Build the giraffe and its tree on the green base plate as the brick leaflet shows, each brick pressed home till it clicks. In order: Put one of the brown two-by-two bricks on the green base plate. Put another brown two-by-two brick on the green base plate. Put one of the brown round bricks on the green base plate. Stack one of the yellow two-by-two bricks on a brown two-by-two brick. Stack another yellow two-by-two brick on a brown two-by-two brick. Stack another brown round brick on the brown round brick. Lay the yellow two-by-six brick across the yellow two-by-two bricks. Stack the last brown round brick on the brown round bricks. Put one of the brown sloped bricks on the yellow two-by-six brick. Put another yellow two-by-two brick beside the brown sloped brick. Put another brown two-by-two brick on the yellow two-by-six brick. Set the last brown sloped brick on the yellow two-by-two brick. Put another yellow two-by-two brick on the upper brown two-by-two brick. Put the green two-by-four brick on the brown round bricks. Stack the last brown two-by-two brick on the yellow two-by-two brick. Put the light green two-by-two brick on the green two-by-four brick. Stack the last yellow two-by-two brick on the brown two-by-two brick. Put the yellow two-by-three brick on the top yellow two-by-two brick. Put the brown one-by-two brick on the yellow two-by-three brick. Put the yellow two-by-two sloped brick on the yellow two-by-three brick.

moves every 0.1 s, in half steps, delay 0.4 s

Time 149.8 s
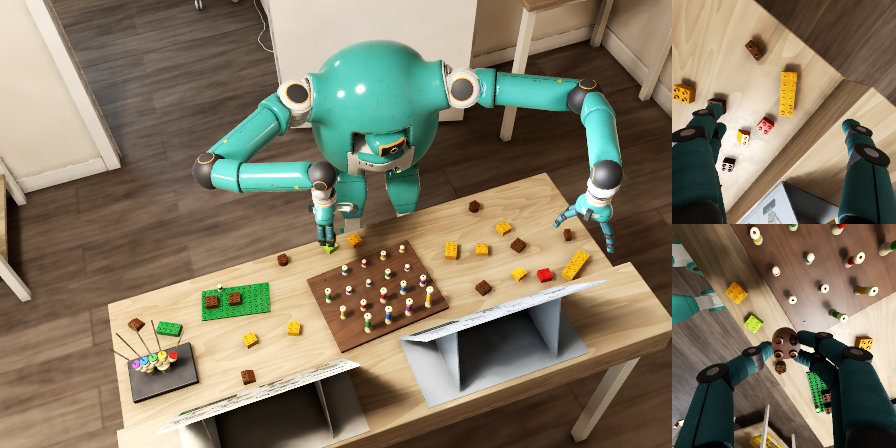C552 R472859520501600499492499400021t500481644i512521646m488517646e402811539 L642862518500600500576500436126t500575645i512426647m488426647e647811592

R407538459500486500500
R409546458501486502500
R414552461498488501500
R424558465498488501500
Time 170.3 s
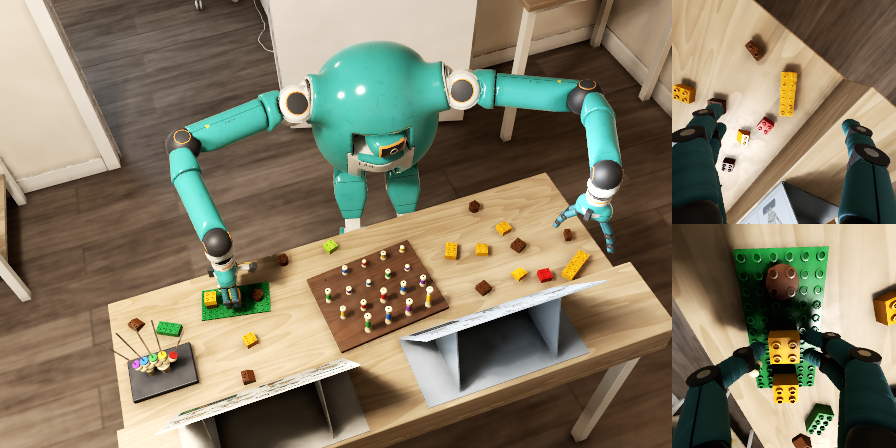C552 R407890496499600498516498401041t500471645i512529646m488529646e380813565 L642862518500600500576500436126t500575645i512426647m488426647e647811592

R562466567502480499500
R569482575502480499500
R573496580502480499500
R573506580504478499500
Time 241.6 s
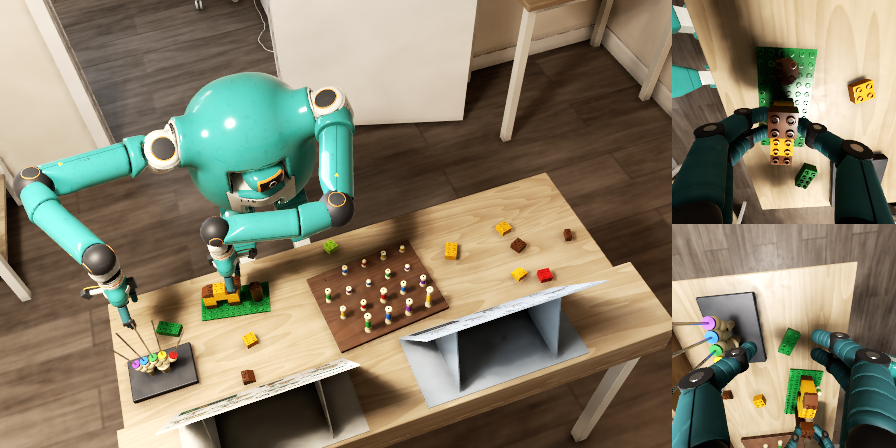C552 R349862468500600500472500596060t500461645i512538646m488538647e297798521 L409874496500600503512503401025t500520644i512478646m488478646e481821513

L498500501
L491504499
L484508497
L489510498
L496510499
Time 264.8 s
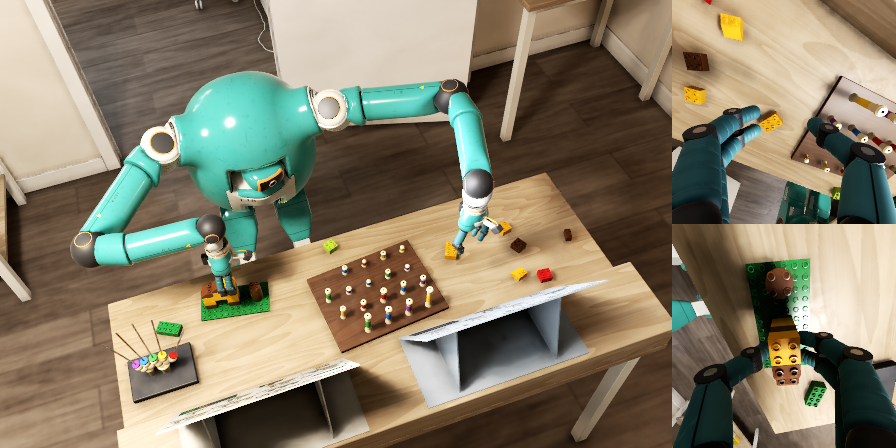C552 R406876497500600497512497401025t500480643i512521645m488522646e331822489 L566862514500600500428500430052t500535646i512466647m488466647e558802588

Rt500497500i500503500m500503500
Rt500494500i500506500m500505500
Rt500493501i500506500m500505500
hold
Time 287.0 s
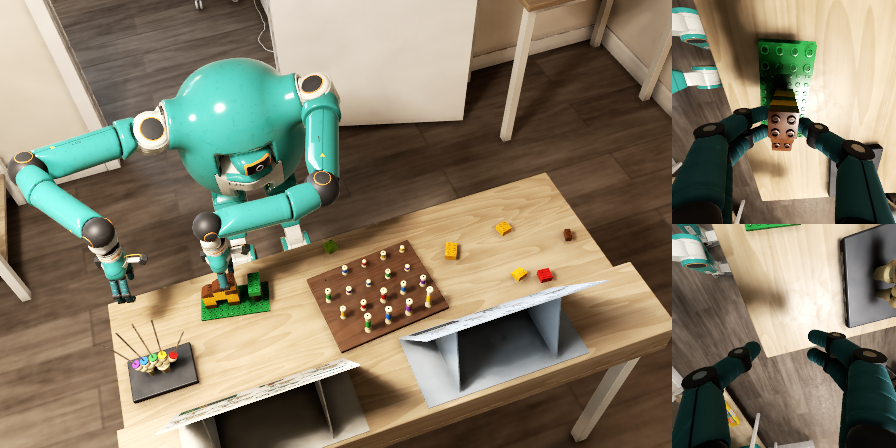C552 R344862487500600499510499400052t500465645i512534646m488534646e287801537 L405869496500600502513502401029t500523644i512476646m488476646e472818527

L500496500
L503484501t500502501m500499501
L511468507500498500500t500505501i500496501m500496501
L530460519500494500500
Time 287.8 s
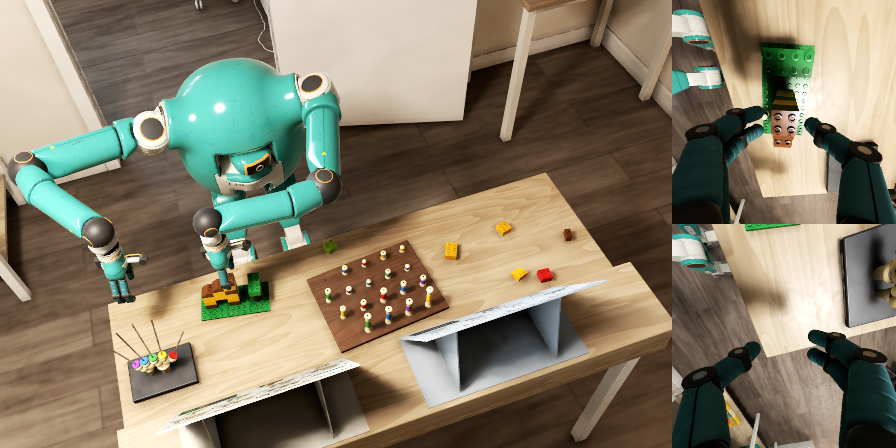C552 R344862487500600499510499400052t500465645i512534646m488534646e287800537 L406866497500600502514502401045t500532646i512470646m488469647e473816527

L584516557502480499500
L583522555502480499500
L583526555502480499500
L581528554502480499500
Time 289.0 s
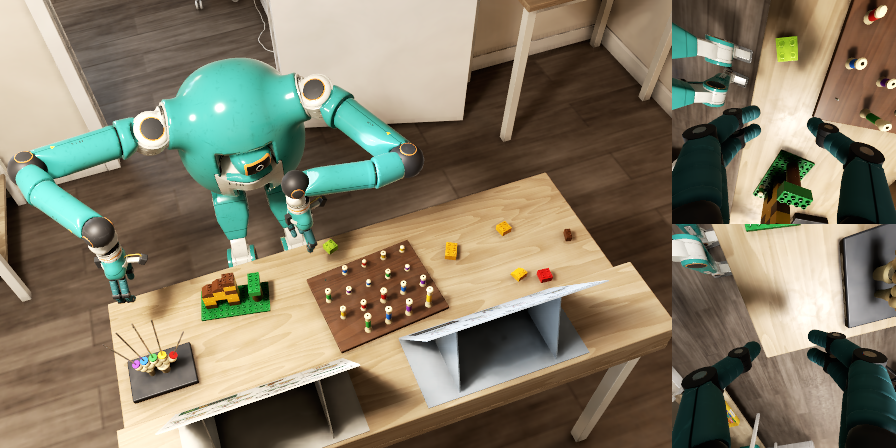C552 R344862487500600499510499400052t500465645i512534646m488534646e287800537 L458873530499600500554500416051t500535646i512466647m488466647e527822552

L522524514502496499500
L508514506
hold
hold
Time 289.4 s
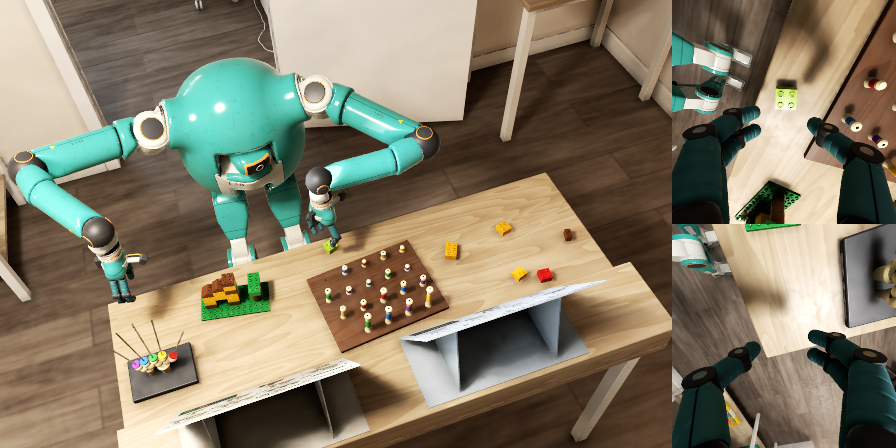C552 R344862487500600499510499400052t500465645i512534646m488534646e287800537 L471882538500600499564500423051t500535646i512466647m488466647e539823567

L502516499500502500500t500499500i500501500m500501500
L502534499500504500500t500494498i500504499m500505499
L502540499t500496500i500504500m500504500
L499538498t500493499i500505499m500505499
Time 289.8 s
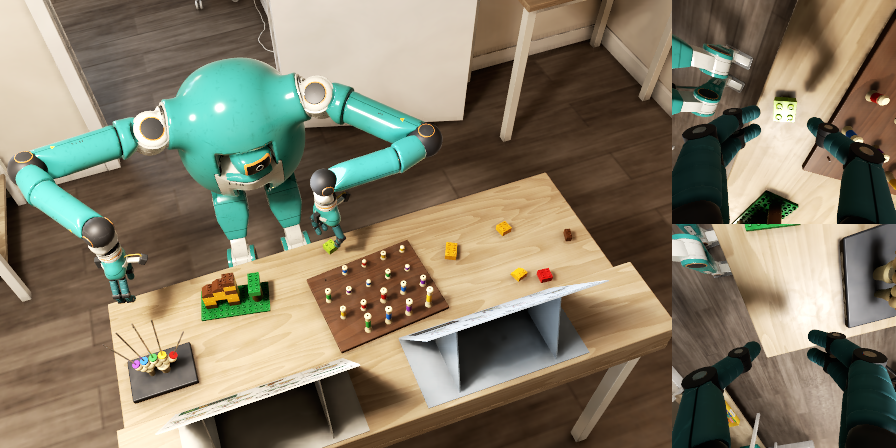C552 R344862487500600499510499400052t500465645i512534646m488534646e287800537 L473884539500600500565500424051t500535646i512466647m488466647e540823571

L500528500t500484496i500512497m500512497
L500516500t500497500i500505500m500504500
L500506500t500491498i500508499m500508499
Lt500491498i500508499m500508499
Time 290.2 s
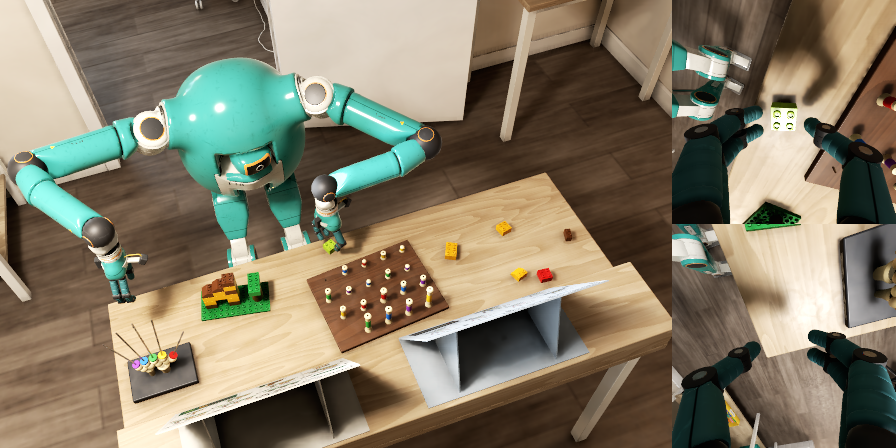C552 R344862487500600499510499400052t500465645i512534646m488534646e287800537 L473891539500600500564500423044t500531645i512469646m488470647e540827571

Lt500496499i500503499m500503499
Lt500495499i500505499m500505499
Lt500485495i500512497m500512497
Lt500474488i500521493m500521493
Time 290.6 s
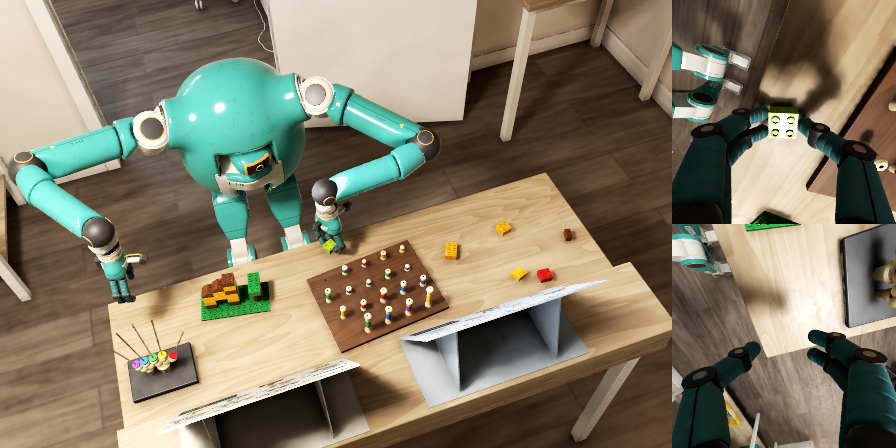C552 R344862487500600499510499400052t500465645i512534646m488534646e287800537 L473894539500600500564500423029t500522644i512476646m488476646e540829572

Lt500472486i500523492m500523492
Lt500471486i500523492m500524492
Lm500524491
hold
Li500524491
hold
L499498498
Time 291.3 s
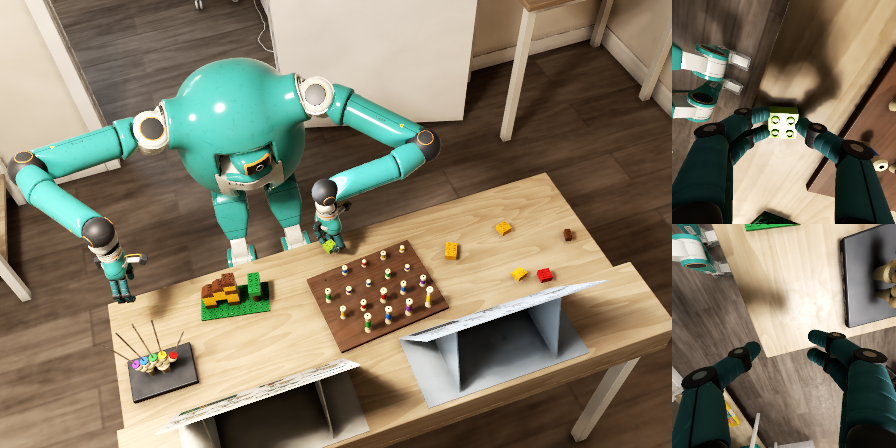C552 R344862487500600499510499400052t500465645i512534646m488534646e287800537 L473894539500600500564500423025t500520644i512478646m488478646e540829572

L494486496
L485470488500502500500e493484479
L470458475500508500500
L454452461500516500500
L440450451500522500500
L433450443500524500500
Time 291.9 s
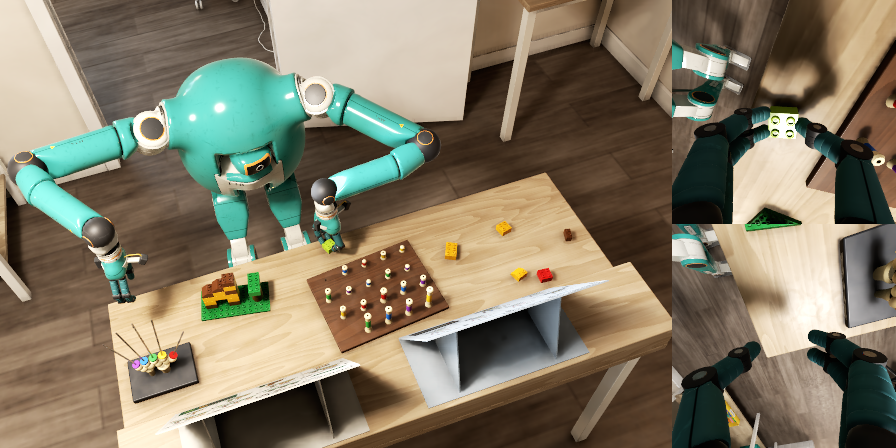C552 R344862487500600499510499400052t500465645i512534646m488534646e287800537 L472892538500600500563500423025t500520644i512478646m488478646e540829571

L430456440501524502500
L428460441501526502500
L426462441500526500500
L425464438500526500500
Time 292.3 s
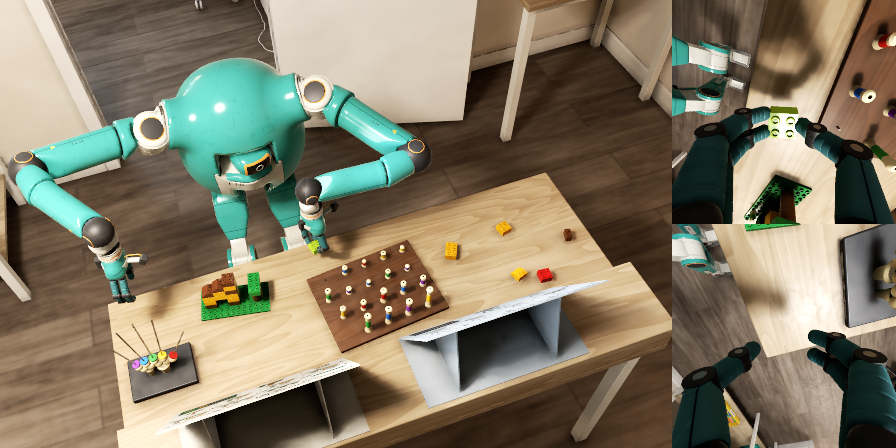C552 R344862487500600499510499400052t500465645i512534646m488534646e287800537 L461881530500600500553500415025t500520644i512478646m488478646e533826559

L425470438500526500500
L427474439500524500500
L433480443500522500500
L439488447498520501500
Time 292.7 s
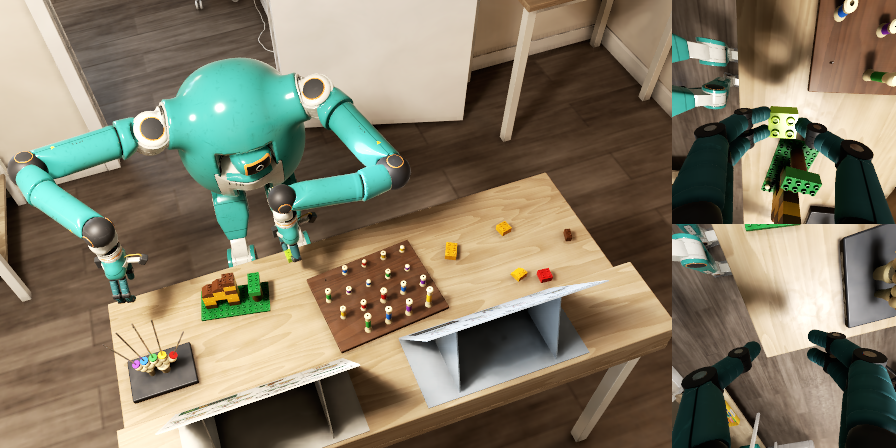C552 R344862487500600499510499400052t500465645i512534646m488534646e287800537 L445873517499600501536502407025t500520644i512478646m488478646e517824544

L449498457498516501500
L460506465498510501500
L476512479
L486516490
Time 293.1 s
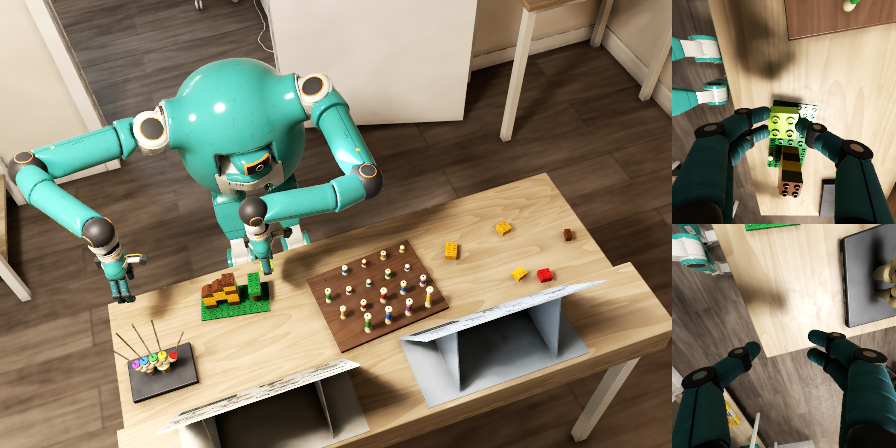C552 R344862487500600499510499400052t500465645i512534646m488534646e287800537 L432868506500600503521503402025t500520644i512478646m488478646e500820534

L494512496
hold
hold
hold
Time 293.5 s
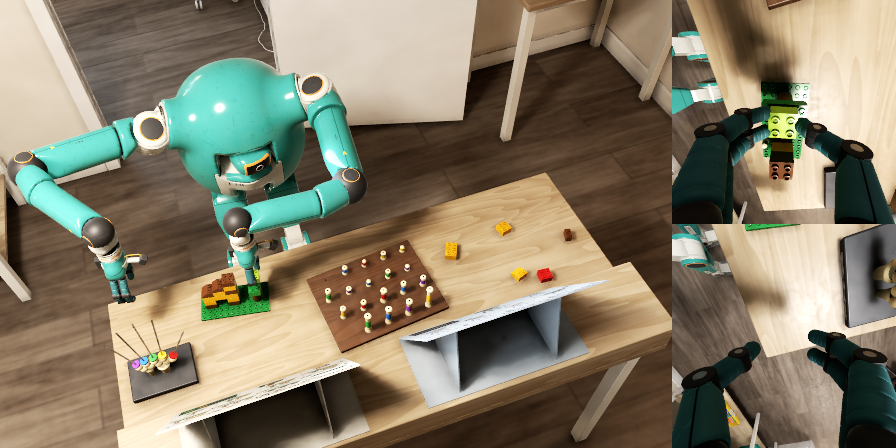C552 R344862487500600499510499400052t500465645i512534646m488534646e287800537 L423869498500600502513502401025t500520644i512478646m488478646e489820530

L501504502
L499510503503500501500
L499512503
L500510500
L500510500
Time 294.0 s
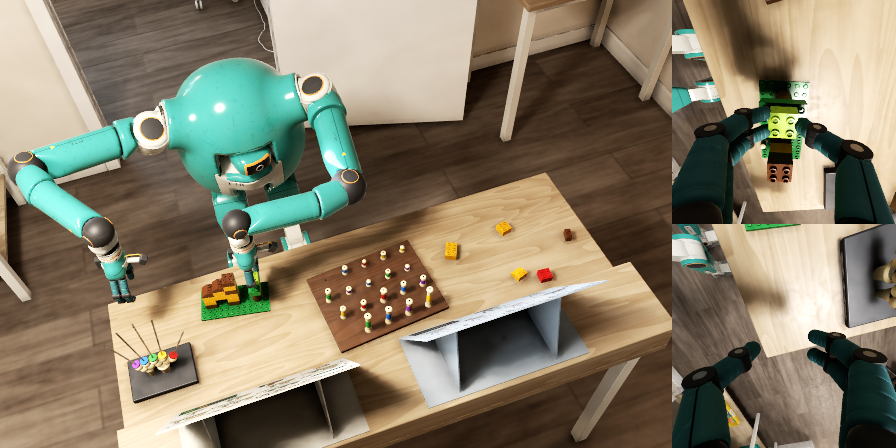C552 R344862487500600499510499400052t500465645i512534646m488534646e287800537 L422870498499600502513502401025t500520644i512478646m488478646e489821530

L500516500
L500520500
L500526500
L500526500
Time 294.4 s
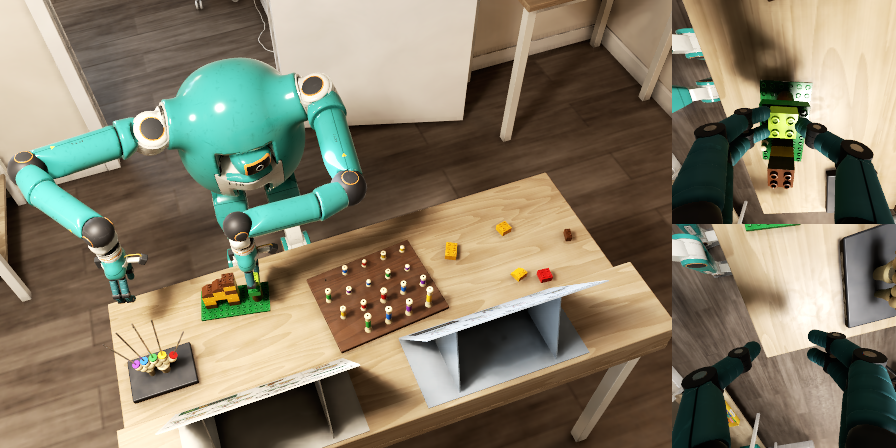C552 R344862487500600499510499400052t500465645i512534646m488534646e287800537 L422872498499600503513503401025t500520644i512478646m488478646e489822530

hold
hold
L500510500
L500496500
L499494498
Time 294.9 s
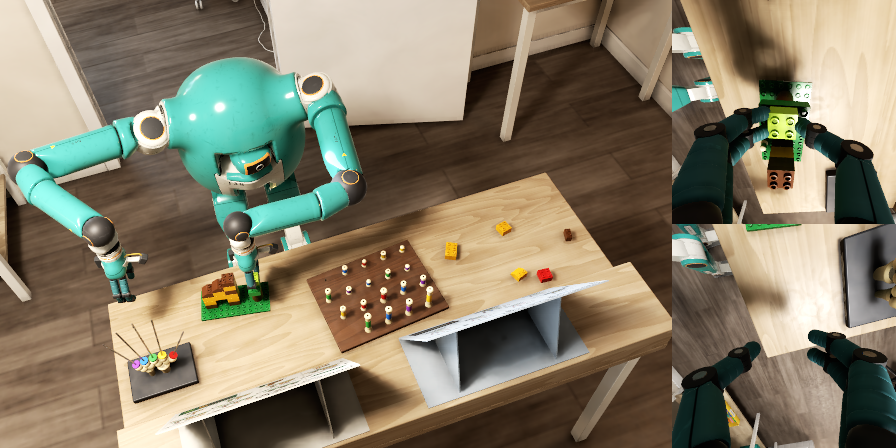C552 R344862487500600499510499400052t500465645i512534646m488534646e287800537 L422872498499600502513503401025t500520643i512478646m488478646e489822530

hold
L500504500
L500512500
L500518500
L500520500
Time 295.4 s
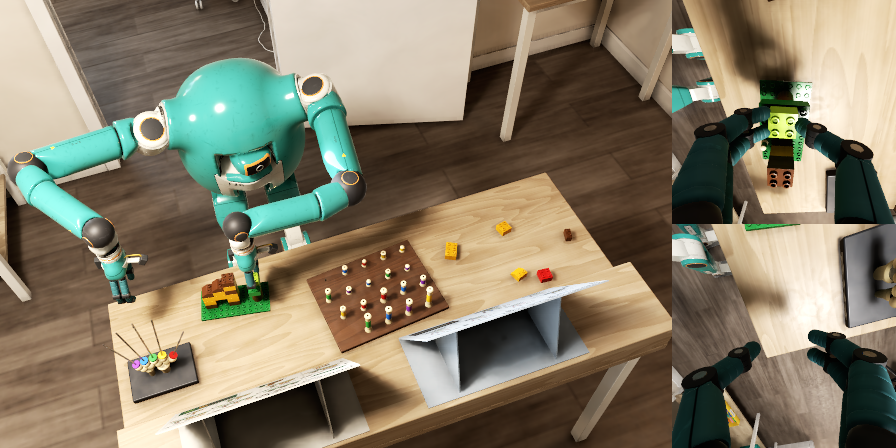C552 R344862487500600499510499400052t500465645i512534646m488534646e287801537 L422872498499600503513503401025t500520644i512478646m488478646e489822530

L500520500
hold
hold
L500508500t500485494i500512496m500512496
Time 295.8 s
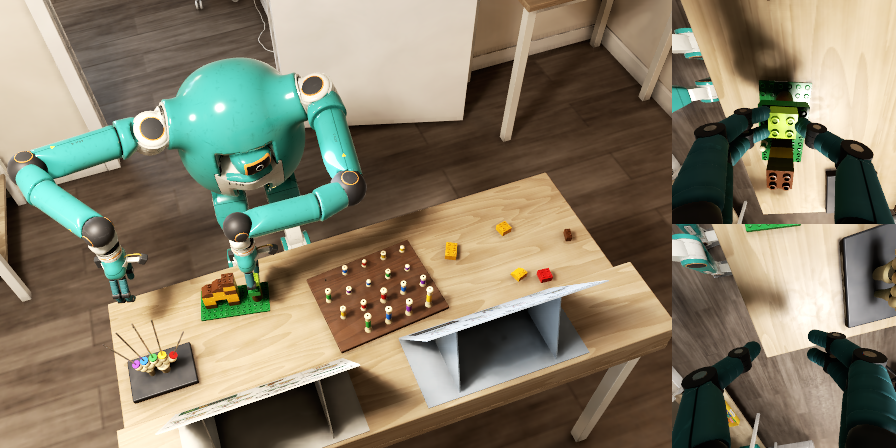C552 R344862487500600499510499400052t500465645i512534646m488534646e287800537 L422873498499600503513503401025t500520644i512478646m488478646e489822530

L502500499t500500501i500501500m500501500
Lt500501500i500499500m500499500
Lt500503500i500498500m500498500
L500502500t500503500i500497500m500497500
Lt500506500i500495500m500495500
Lt500507501i500495500m500495500
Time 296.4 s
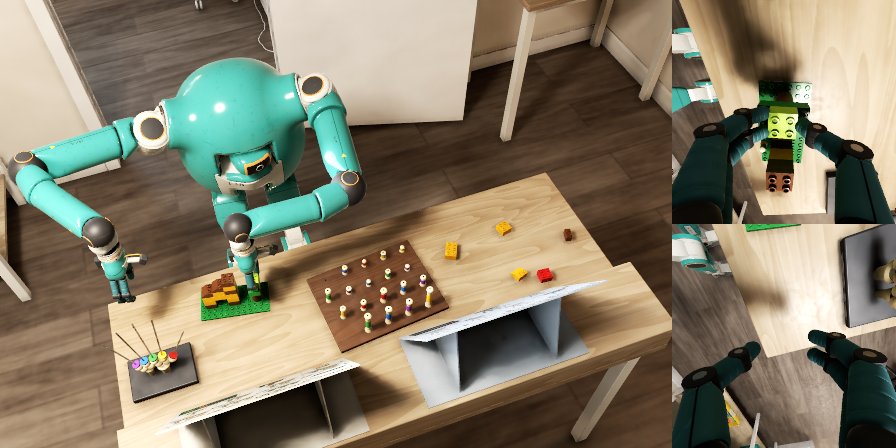C552 R344862487500600499510499400052t500465645i512534646m488534646e287801537 L422873498499600503513503401026t500521644i512477646m488477646e489822530

Lt500506501
L501498502t500504501
L510486505
L526474508t500505500i500496500m500496500
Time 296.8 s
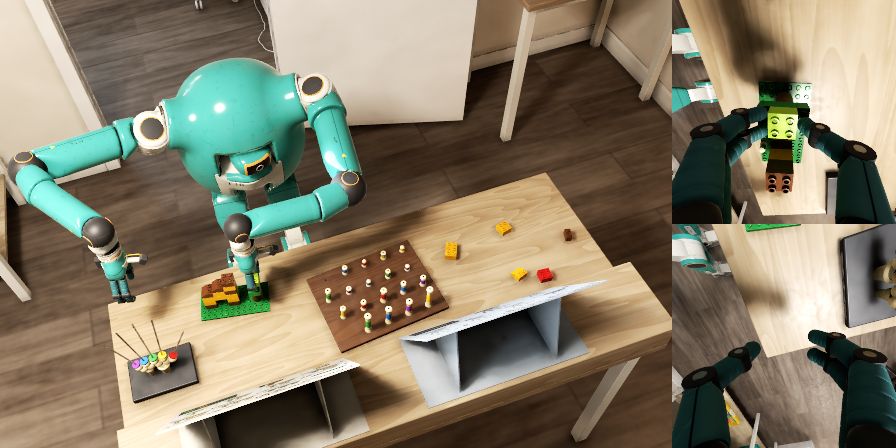C552 R344862487500600499510499400052t500465645i512534646m488534646e287800537 L422873498499600503513503401034t500525644i512474646m488474646e489822530

L551470514500498500500
L576472522500496500500t500504500
L593478529500494500500
L600484530500492500500
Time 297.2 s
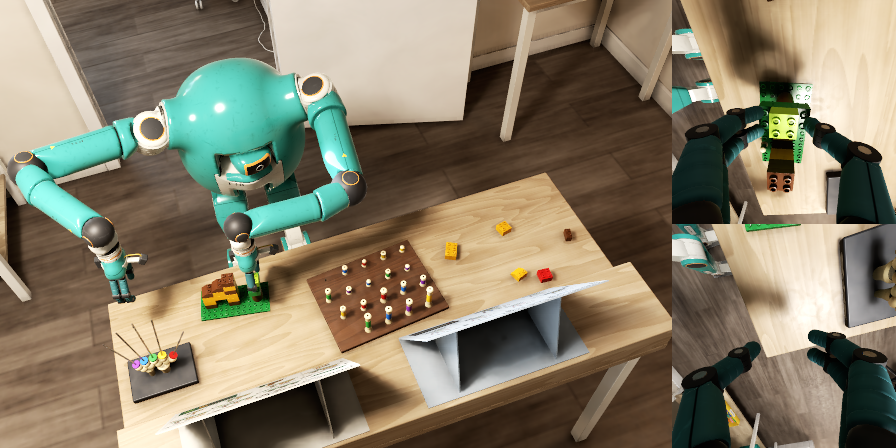C552 R344862487500600499510499400052t500465645i512534646m488534646e287800537 L423872498499600503513503401043t500530645i512470646m488470646e490822530

L602490532502492499500
L602492532502494499500
L602494532499494498500
L604496531499492498500e576484571
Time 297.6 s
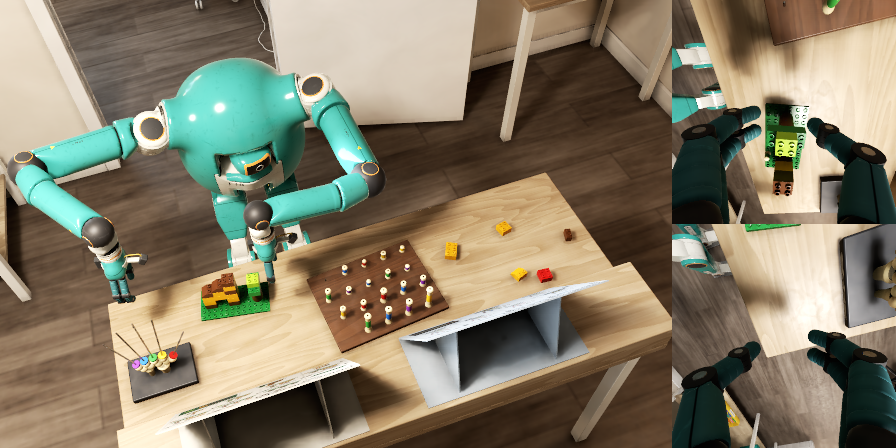C552 R344862487500600499510499400052t500465645i512534646m488534646e287800537 L435866502499600502515503401051t500535645i512467646m488467646e504819535

L604498531502492499500e571482575
L604498529502494499500
L602502530500494500500
L602502532500494500500
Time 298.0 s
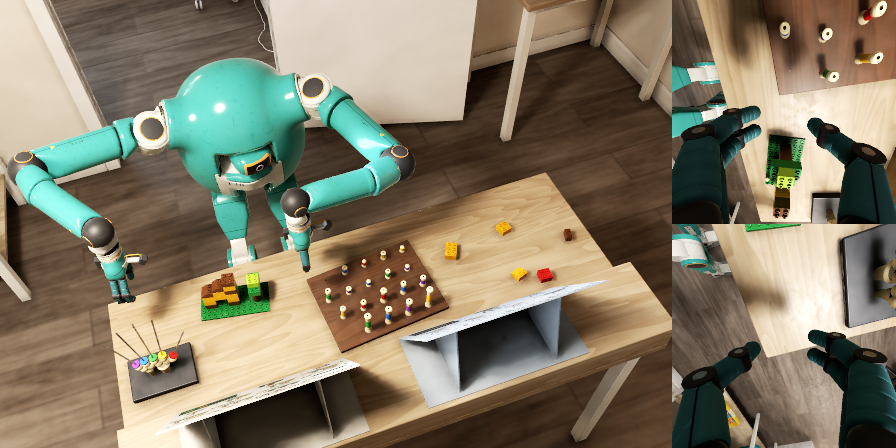C552 R344862487500600499510499400052t500465645i512534646m488534646e287800537 L457864508499600502520502402051t500535645i512467646m488467646e523818548

L605504533500494500500
L604504531499492498500
L604504531499492498500
L602504532500494500500
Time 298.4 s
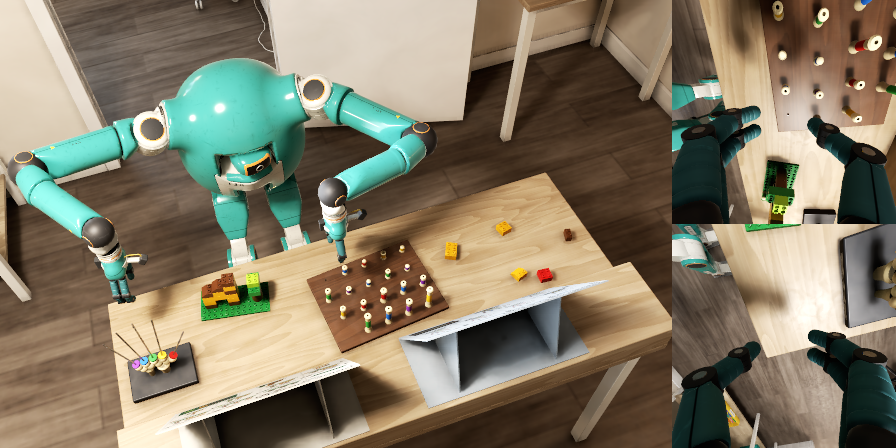C552 R344862487500600499510499400052t500465645i512534646m488534646e287801537 L482864515499600502526502403051t500535645i512467646m488467646e537814565

L602506532500494500500
L604508531499492498500
L604508531499492498500
L604508531499494498500
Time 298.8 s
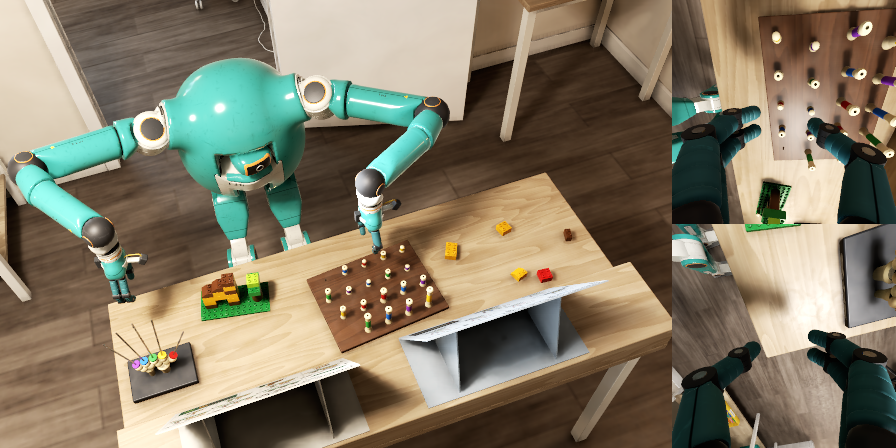C552 R344862487500600499510499400052t500465645i512534646m488534646e287801537 L505865522499600501531502405051t500535645i512467646m488467646e546810584

L604510531499494498500
L602512532500494500500
L602514532502492499500
L602514532501492497500
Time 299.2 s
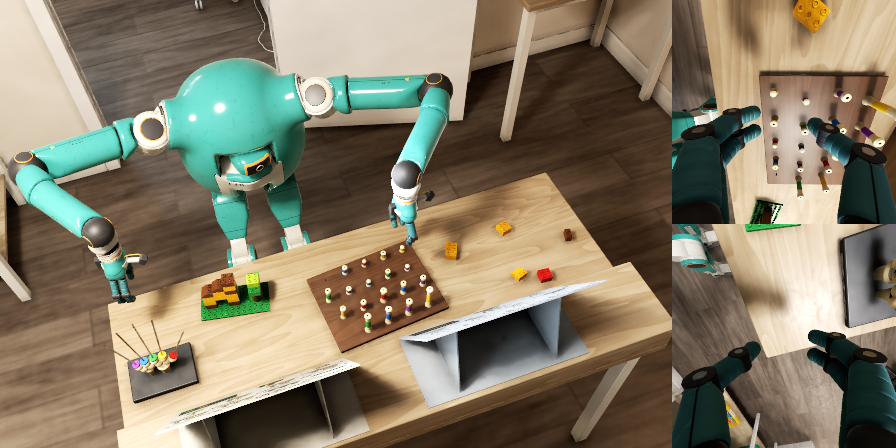C552 R344862487500600499510499400052t500465645i512534646m488534646e287801537 L524866528499600501535501406051t500535645i512467646m488467646e549804599

L602514532499494498500
L602516532499494498500
L602520532499492498500
L601524532499492498500
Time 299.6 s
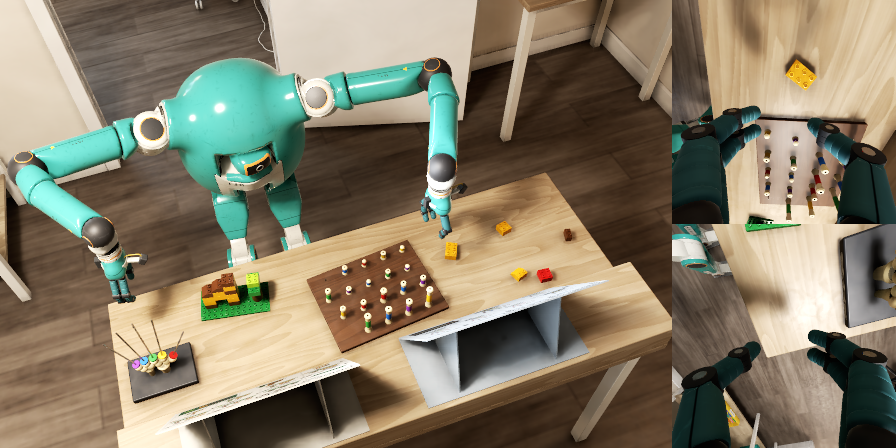C552 R344862487500600499510499400052t500465645i512534646m488534646e287801537 L549869535499600501540502408051t500535645i512466646m488467646e548799608

L601526532499494498500
L597530529499494498500e503520480
L586534527501494497500e504528475
L569536520499494498500e505536477
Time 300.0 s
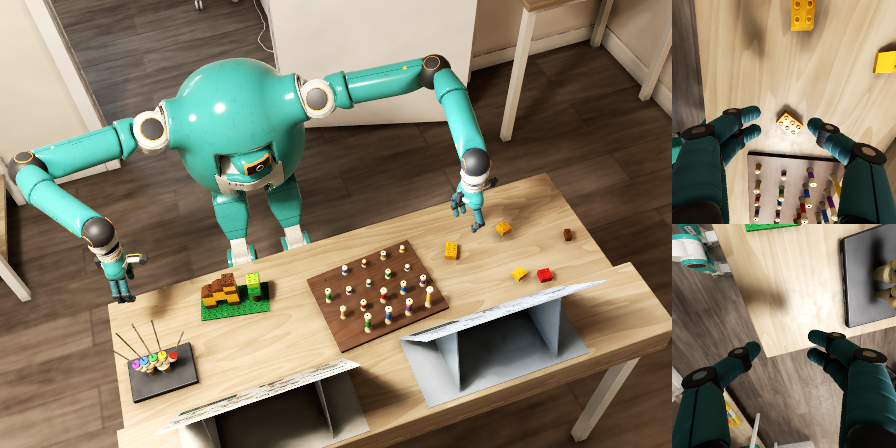C552 R344862487500600499510499400052t500465645i512534646m488534646e287801537 L569871540499600501544501410051t500535645i512466646m488467646e548799610

L544538516e505534479
L526530508e502520489
L509516501e501508496
L502506499
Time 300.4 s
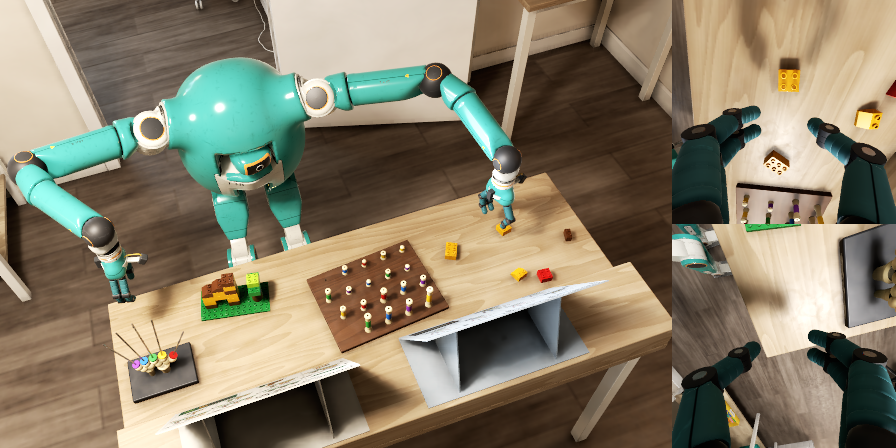C552 R344862487500600499510499400052t500465645i512534646m488534646e287800537 L590877546499600500549500413051t500535645i512466646m488467646e549804606

L500500500
hold
L500502500t500498500i500502500m500502500
L498518501t500495500i500503500m500503500
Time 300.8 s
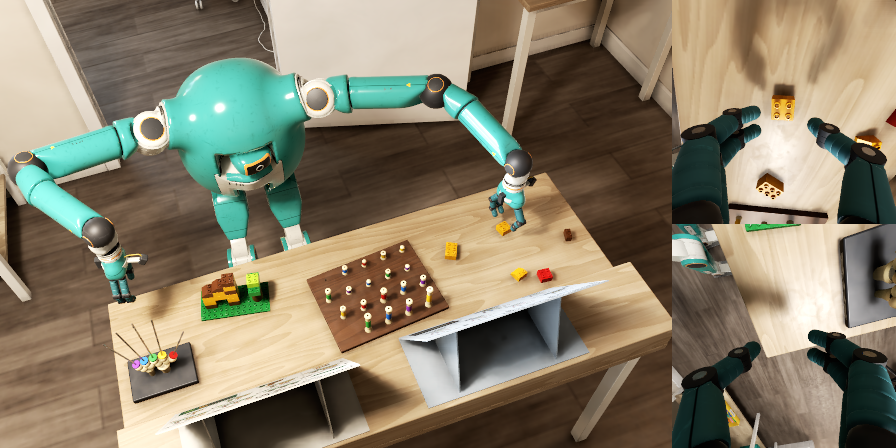C552 R344862487500600499510499400052t500465645i512534646m488534646e287800537 L598885549499600500551500414051t500535645i512466646m488467646e550809603

L499536503t500497500
L499542503i500501500m500501500
L501540502t500490498i500508499m500508499
L500528500t500497500i500503500m500503500
L500516500t500496501i500504501m500504501
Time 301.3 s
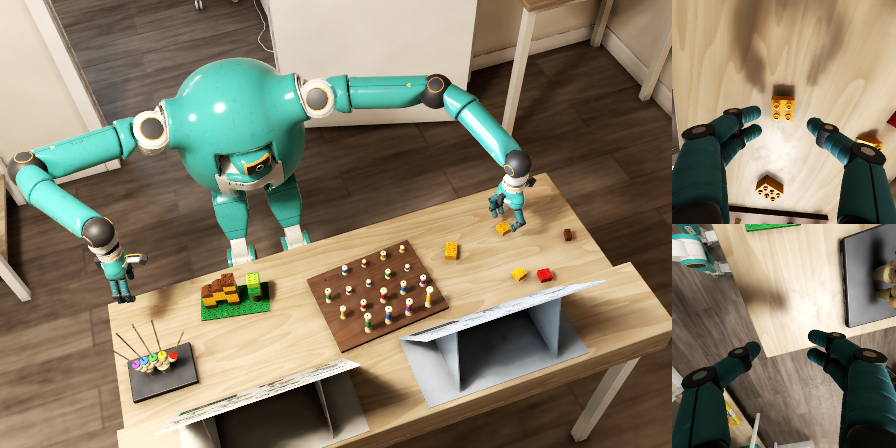C552 R344862487500600499510499400052t500465645i512534646m488534646e287800537 L599885549500600500551500414050t500534645i512467646m488467646e550810603

Lt500496500i500503500m500503500
Lt500484495i500512497m500512497
L500500500t500496499i500503499m500503499
Lt500490497i500509498m500509498
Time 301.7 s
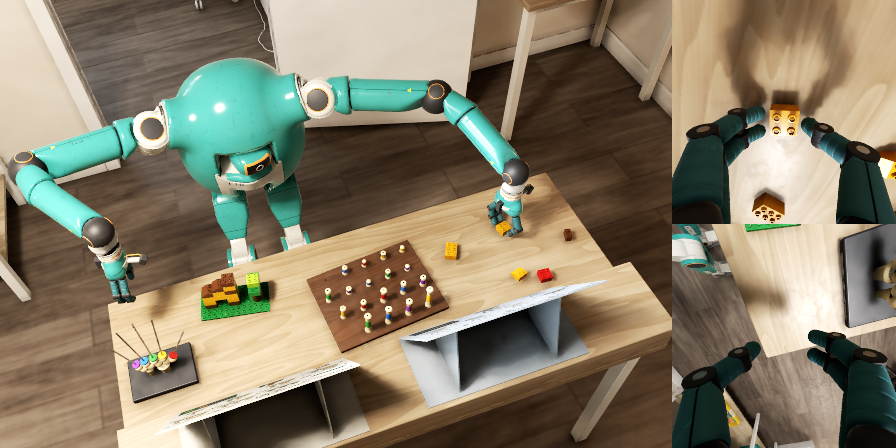C552 R344862487500600499510499400052t500465645i512534646m488534646e287800537 L598894549499600500551500414036t500526644i512473646m488473646e550814602

Lt500479492i500517495m500517495
Lt500471486i500523492m500523492
hold
Lt500471486i500523492m500524492
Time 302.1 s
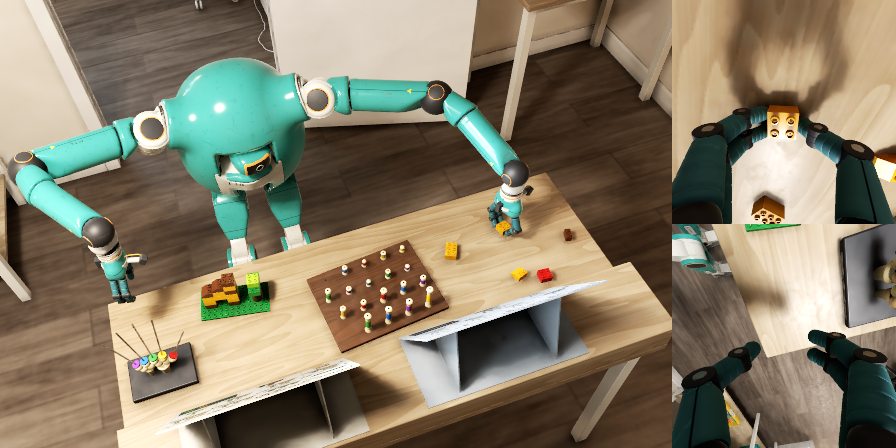C552 R344862487500600499510499400052t500465645i512534646m488534646e287800537 L598895549500600500551500414027t500521644i512477645m488477646e550814602

Lm500524491
Lt500472486i500524491
hold
L500498500
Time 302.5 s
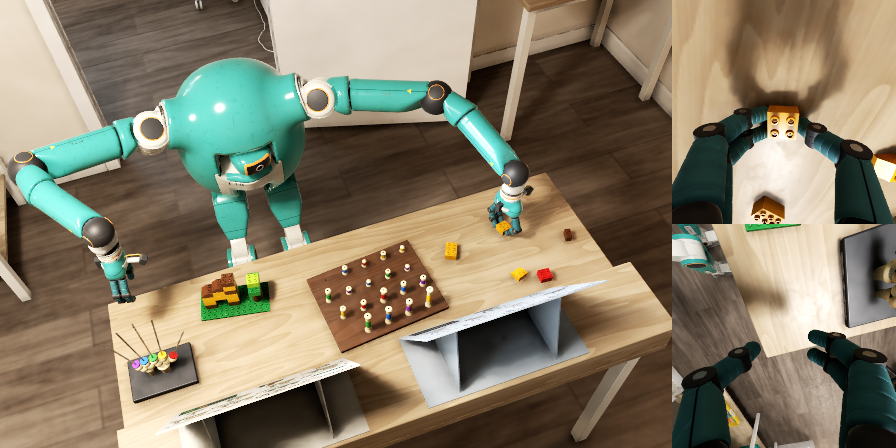C552 R344862487500600499510499400052t500465645i512534646m488534646e287800537 L598895549500600500551500414025t500520644i512478645m488478645e550814602

L495482498
L485462495
L464446489500502500500
L441440483500504500500
L422442477500506500500
